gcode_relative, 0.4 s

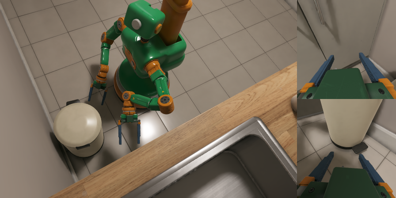R 378 24 140, 55 55 -63, 71 -70 0, 80. L 355 421 440, 41 84 -36, 90 -43 1, 80. Camera 532 608 1551, -31 -28 -91, -86 49 14

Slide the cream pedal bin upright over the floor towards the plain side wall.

M2
